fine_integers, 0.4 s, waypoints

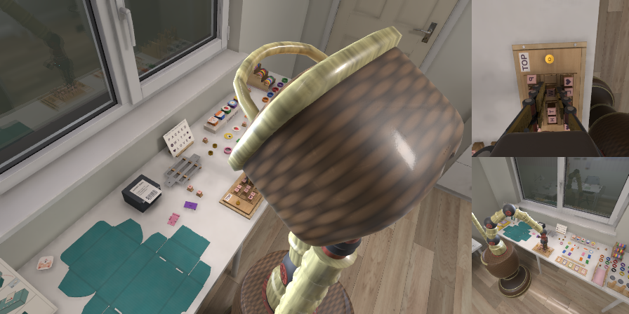R 500 -275 51, -1 1 -100, -95 -32 1, 22. Base. Camera -57 392 1085, 50 -48 -72, -64 -77 7
50025,-27510,5136,-25478,18358,171,2236,0,0,0

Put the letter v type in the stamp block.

50025,-27510,6336,-25531,18304,81,2249,9,47,2
